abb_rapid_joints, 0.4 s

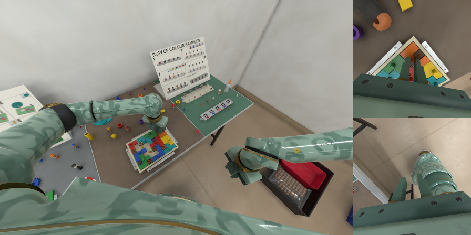R joints 93 44 -123 137 -143 82 -44, 281 -180 78, 0 -1 -100, -86 -50 0, 28. L joints 62 38 -81 101 92 -98 -97, 430 169 32, -1 -2 -100, -16 -99 2, 11. Torso joints 356. Base. Camera 132 14 584, 59 11 -80, 19 -98 0
T_ROB_R: MoveAbsJ [92.5,44.2,-123.3,137.0,-143.0,81.8,-44.2], vmax, fine, tool0;
T_ROB_R: g_MoveTo 27.8;
T_ROB_L: MoveAbsJ [61.5,38.4,-81.0,101.2,92.0,-98.4,-96.6], vmax, fine, tool0;
T_ROB_L: g_MoveTo 10.9;
Set_torso [356.4];
Set_base [0.0,0.0,0.0];

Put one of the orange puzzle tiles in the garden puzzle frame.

T_ROB_L: MoveAbsJ [61.3,38.2,-81.0,100.9,91.6,-98.1,-96.9], vmax, fine, tool0;
T_ROB_L: g_MoveTo 0.0;
Set_base [0.1,-0.1,0.0];
